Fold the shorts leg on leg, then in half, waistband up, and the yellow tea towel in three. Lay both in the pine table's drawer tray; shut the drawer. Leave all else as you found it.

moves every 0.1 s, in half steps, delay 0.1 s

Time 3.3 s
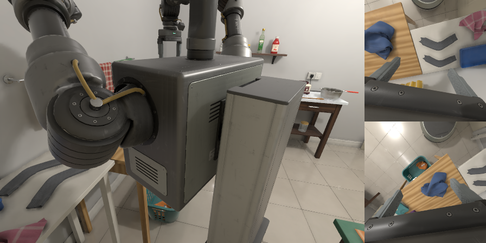C525 R486522479500600500436500423110e548457472 L382540429500600500436500423110e416476374

hold
B500500498
B500500493
B500500486
B500500478
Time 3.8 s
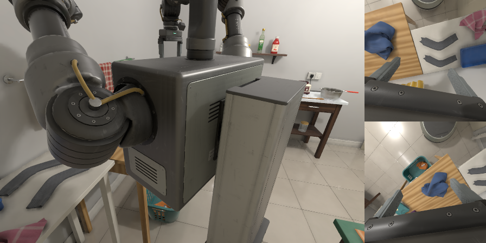C525 R487522479500600500435500424110e549457472 L382540430500600500435500424110e416476374

B500500471
R504500501 L503500503 B500500465
B500500459
B500500452
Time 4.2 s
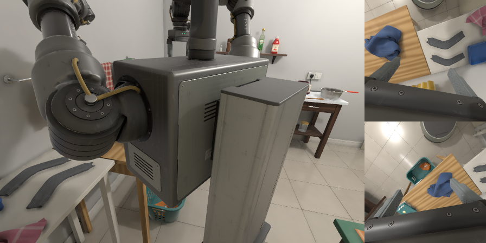C525 R499522482500600500428500430110e559457469 L390540443500600500428500430110e418476383

B500500446
R502500499 L502498499 B500500440
L504498501 B500500436
R504500501 B500500432
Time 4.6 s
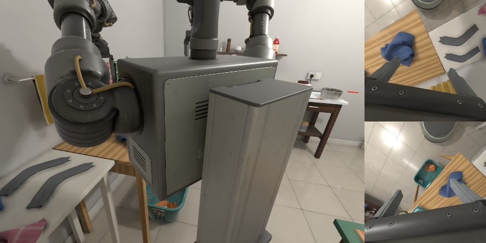C525 R521522483500600500418500443110e577457461 L407540463500600500418500443110e425477398

B500500427
B500500423
B500500421
B500500417
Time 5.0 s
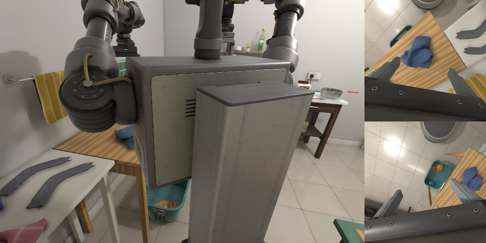C525 R550522480500600500407500462110e599457447 L435540485500600500407500462110e437477417

L502500499 B500500416
B500500414
B500500413
B500500413
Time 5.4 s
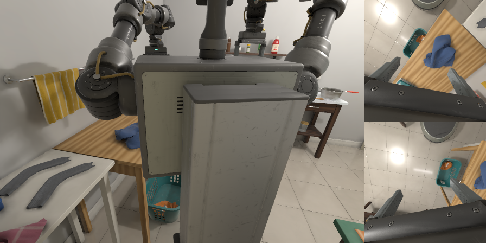C525 R581522468499600500401499486110e621457424 L471541502500600500401500487110e456477435

B500500414
B500500416
B500500416
B500500419
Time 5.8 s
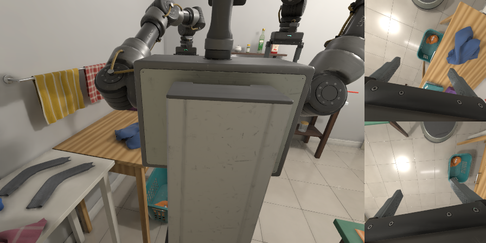C525 R609522449499600500401499512110e636457396 L511541509500600500401500512110e480477449

B500500421
B500500424
B500500428
B500500434
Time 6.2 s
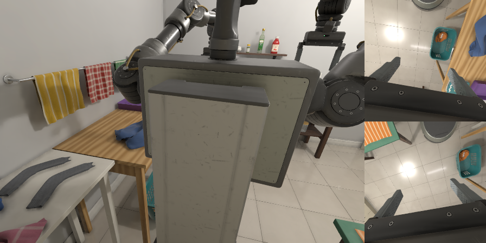C525 R629522425499600500406499534110e643457367 L548541506500600500406500534110e504477455

L496498501 B500500438
B500500444
B500500450
L498500501 B500500456
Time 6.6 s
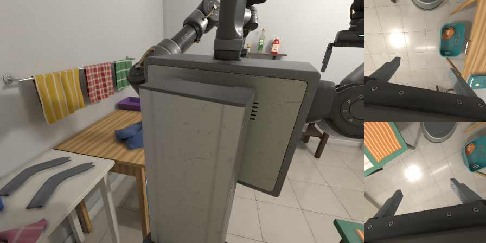C525 R640522407500600500413499549110e644457344 L572540500500600500413500549110e524477456

B500500461
R499498503 L496500501 B500500468
B500500475
R497500503 B500500482
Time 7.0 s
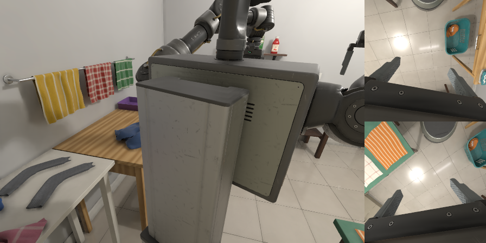C525 R646522391500600501420499559110e643457329 L590540492500600500420500560110e536477455

B500500489
L497500503
B504500501
B511500505
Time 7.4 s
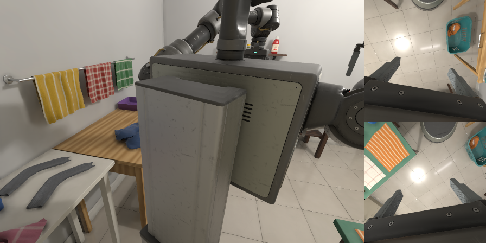C525 R647522388500600501421499562110e642457325 L594540490500600500421500562110e539477455

L501502502 B519500508
B526500512
R505502509 B532500515
B539501517
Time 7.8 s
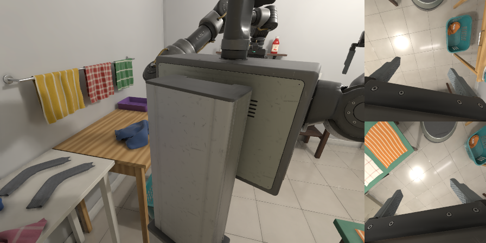C525 R651522397500600501420499560110e647457333 L595540499500600500420500560110e541476461

B545501520
B551501521
B555501522
B561501525
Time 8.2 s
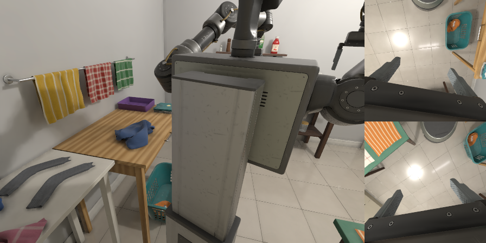C525 R658522418500600501417500556110e658457355 L598540516500600500417500556110e546476477

R501502504 L501502504 B564502527
B568502529
B570502530
B572502529
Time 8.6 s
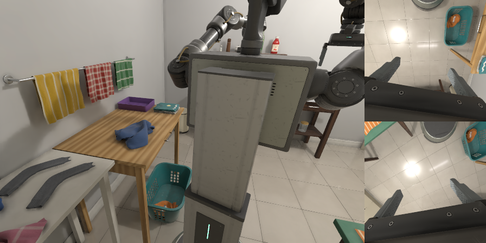C525 R670522455500600500412499548110e673457388 L601540548500600500412500548110e552476500

B572502530
B573502530
B572502530
B570502530
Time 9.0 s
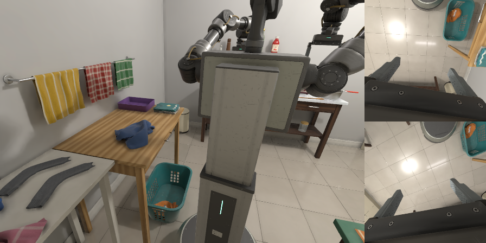C525 R678522494500600500408499540110e687457427 L600540580500600500408500540110e556476528

B569502529
B565502527
L497498497 B563502526
B558502524
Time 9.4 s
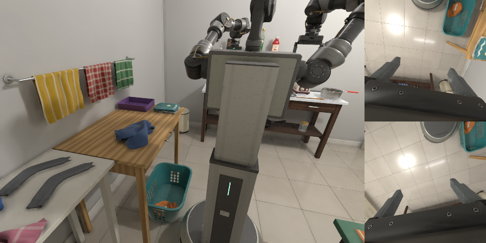C525 R682522531500600500405500532110e697457465 L597541610500600500405500532110e558476554

B554501521
B548501519
B543501518
R500498494 L501496496 B536501516
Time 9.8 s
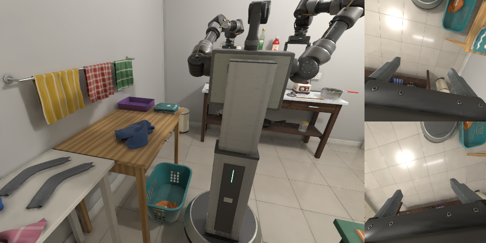C525 R683522559500600500403500525110e703457496 L593541632500600500403500526110e558476575

B529501511
B522501508
B515500505
B508500502
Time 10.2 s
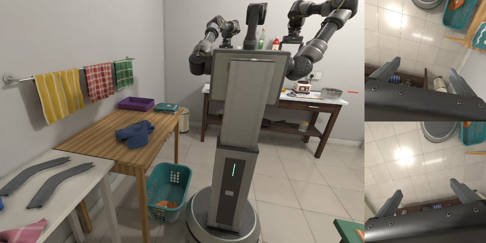C525 R683522574500600500402500522110e705457514 L591541644500600500402500522110e557476587

B502500504
B500500509
B499500516
B500500523
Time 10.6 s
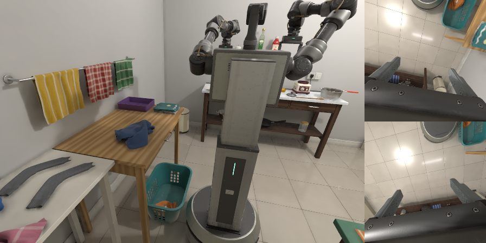C525 R682522575499600500402499521110e705457516 L589540644500600500402500521110e556477589

R496500506 L495502504 B500500529
B500500535
B500500541
B500500548
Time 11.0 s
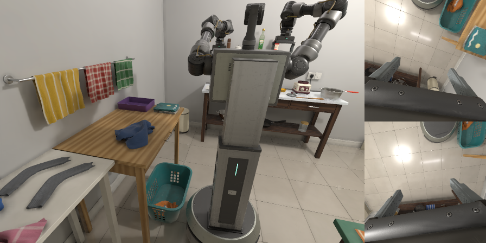C525 R673522585500600500401499512110e702457526 L575541644500600500401500512110e548476586

B500500553
L496500499 B500500558
R496500501 B500500563
B500500568
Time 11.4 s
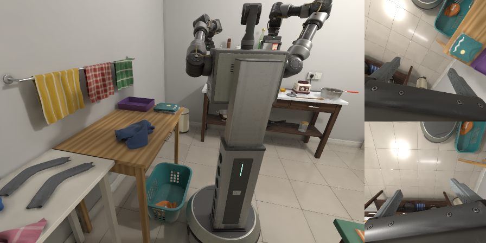C525 R656522598499600500400499496110e695457544 L549540641500600500400500496110e533476580

B500500571
B500500575
B500500579
B500500582
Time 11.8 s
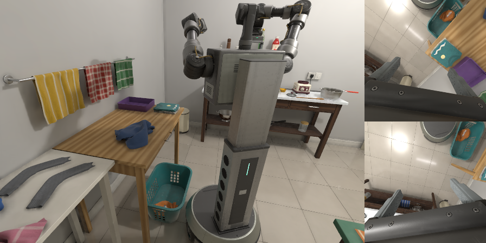C525 R630522611499600500403499474110e680457566 L516540630500600500403500475110e514476567

L497500499 B500500583
B499501585
B499501586
B500501587
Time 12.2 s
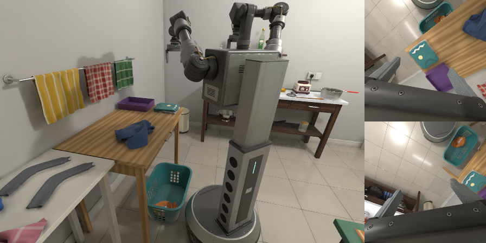C525 R598522619500600500413500451110e657457587 L483541609500600500413500451110e497476547

B500501586
R499500498 B500501586
B500501585
B500501582
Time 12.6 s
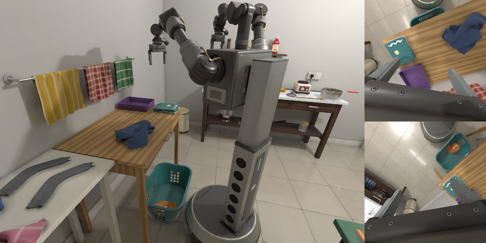C525 R564522618500600500428500431110e629457602 L455540579500600500428500431110e484476523

B499501580
B499501577
B500501573
B500501569
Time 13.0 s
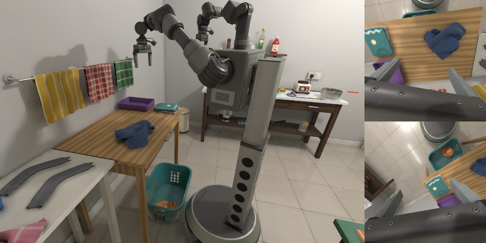C525 R534522609500600500446500416110e600457610 L437540546500600500446500416110e478476498

R501500502 B500501565
B499501559
B499501555
L504498501 B499501549
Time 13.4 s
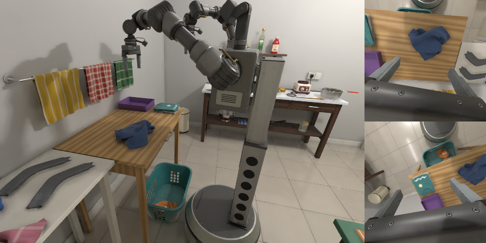C525 R511522598500600500463500407110e576457611 L428541518500600500462500407110e477476478

B500501544
R503500501 L501500502 B500501537
R501500502 B500501530
B499501523
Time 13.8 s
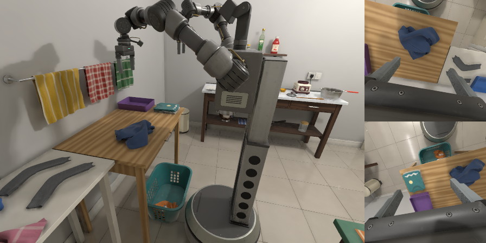C525 R500522589500600500473500404110e560457609 L426540500500600500473500404110e479476464

L503498503 B499501516
R505498502 L503498503 B499501509
hold
L501500502
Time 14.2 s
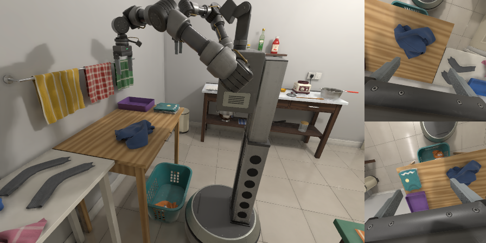C525 R495522585500600500478500402110e554457607 L425540492500600500478500402110e481476459

hold
hold
hold
hold
B500500500
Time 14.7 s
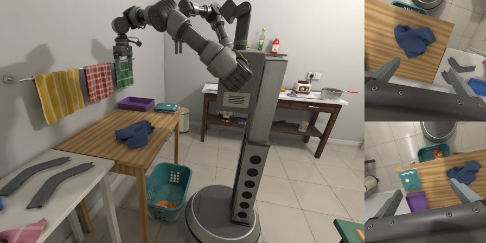C525 R495522585500600500478500402110e554457607 L425540493500600500478500402110e481476459

R502498512501502502500
R507496533499508504500
R514494559497514510500e546508531
R523496585494520513500e567514541
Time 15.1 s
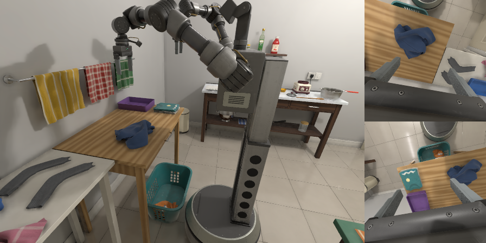C525 R495522588498600500476499403110e556457609 L425540492500600500478500402110e481476459

R534502607493526515500e585524551
R546512622489530518500e597538560
R554526625487532517500e603554566
R558544626483532518500e604570568
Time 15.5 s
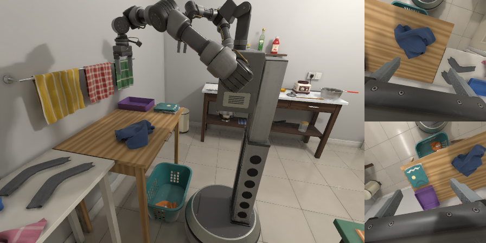C525 R501522607488599495461491408110e572462619 L426540492500600500478500402110e481477459

R559566617481530517500e602588569
R556588601478526516500e590602564
R546604579477522512500e573614559
R531616555476518510500e554620553
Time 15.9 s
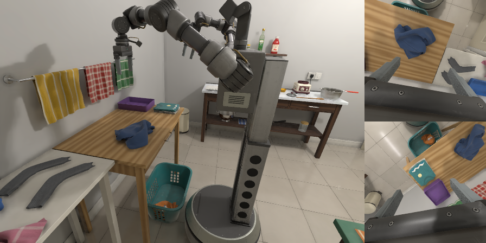C525 R513534631474595485445473421110e592479633 L426540493500600500478500402110e481476459

R517620530477512508500e537620546
R501616510479506507500e521612537
R492602494481502506500e505600528
R487588486484500503500
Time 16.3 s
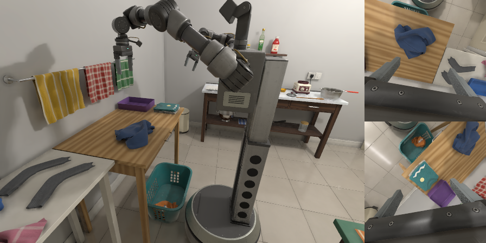C525 R517555639467590473441458431110e600503642 L426540493500600500478500402110e481476459

R485566482488500502500
R488546483492498501500
R492524488496498501500
R498510494
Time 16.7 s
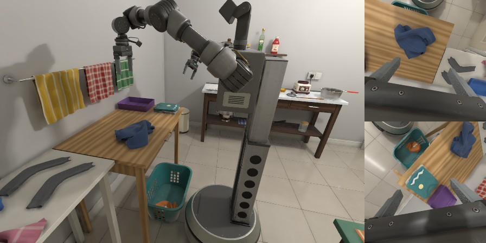C525 R514571636464586464442449436110e599516646 L425540493500600500478500402110e481477459

hold
hold
hold
hold
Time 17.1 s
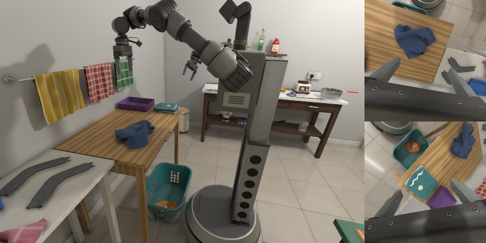C525 R513573635464586463443448436110e598517646 L426540493500600500478500402110e481477459

R499502498
R496508495498500501500e497516503
R492520490496498501500e491530505
R485534482494498502500e485540505
R478550472492496501500e479552507
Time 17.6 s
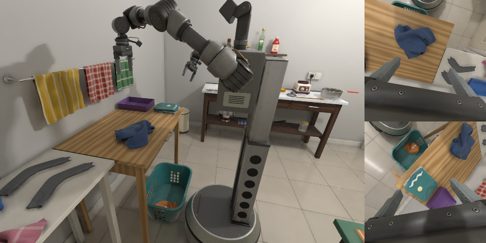C525 R512576634464585461443447437110e598520646 L426540492500600500478500402110e481476459

R469560458488492502500e470564510
R460570444488488502500e456574509
R448574427488484502500e442574503
R435572408491480503500e423580499
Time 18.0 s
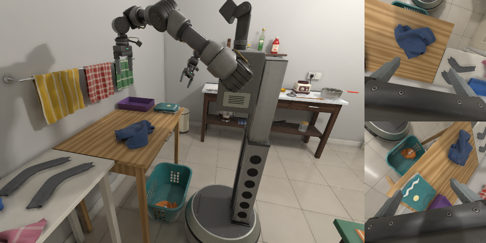C525 R506589625466581452448442438110e592532648 L426540493500600500478500402110e481477459

R429570391492474503500e407574494
R424564376497468503500e392564486
R419554363499464504500e372552478
R421544356506460504500e364536468
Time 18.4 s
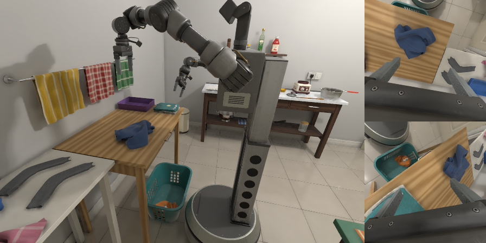C525 R491602602475578443462438432110e573547647 L426540493500600500478500402110e481477459

R427534354513456506500e350516458
R434522358520454508500e350492450
R443514371525454511500e355474442
R452510385529454511500e361458434
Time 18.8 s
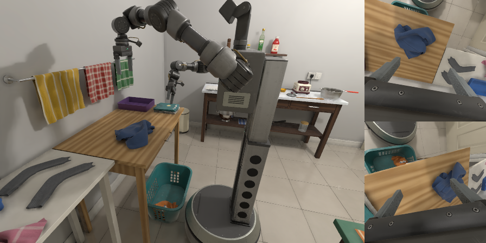C525 R479608577487582444484442420110e544551638 L425540493500600500478500402110e481477459

R459506406534456512500e374442429
R463502430536458513500e391430428
R465496448539462514500e404424425
R469494466539466514500e424422427
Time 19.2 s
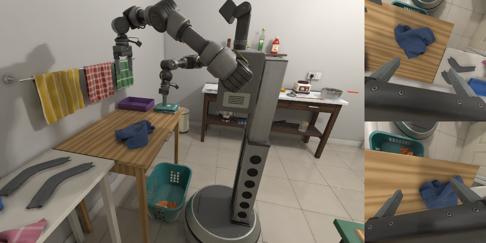C525 R469610555495593464519465408110e518540624 L425540492500600500478500402110e481477459

R472490480535472516500e441428433
R475490489532476512500e452436440 Le502498499
R478488497527482512500e464446449
R482488502522486509500e473458458
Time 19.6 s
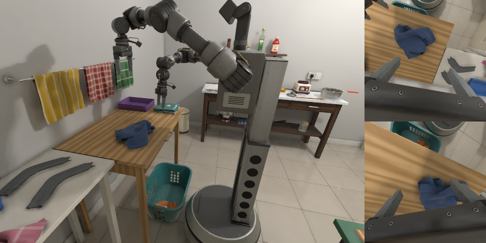C525 R463608551491599485539490408110e505526610 L425540492500600500478500402110e481477459

R489494504515490506500e484474472
R494496502507496502500e493486486
R496498501503500501500
hold
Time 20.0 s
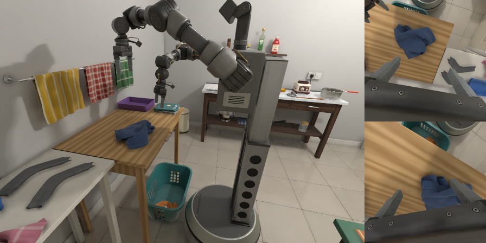C525 R461607552488599494544500410110e501520604 L425540492500600500478500402110e481476459

hold
hold
L507516496500506500500
L512536492501514502500e483490444
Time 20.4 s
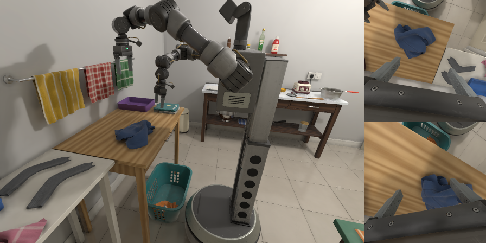C525 R461607552488599494544500410110e501520604 L426540493500600500478500402110e481477459

L519556487503522503500e474492418
L526568485504528505500
L530578483504532505500
L531578485504534505500
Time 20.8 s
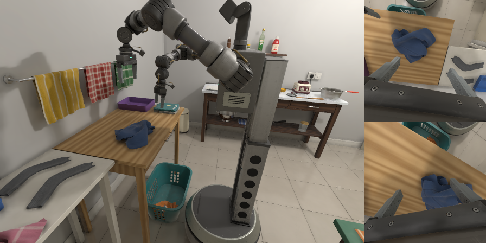C525 R461607552488599494544500410110e501520604 L430553490497600501462500407110e477476445

L530578488506534504500
L532580487506534504500
L531580485503532503500
L530578483503532503500
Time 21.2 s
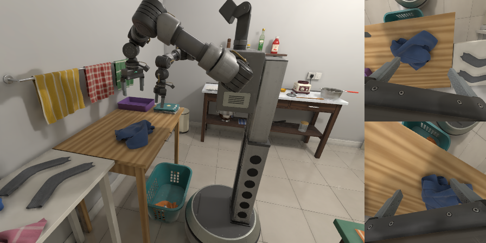C525 R461607552488599494544500410110e501520604 L436569488495600505442501419110e471482432

L530578483503532503500
L531580485504532505500
L529578486504532505500
L529576486504532505500e485536480
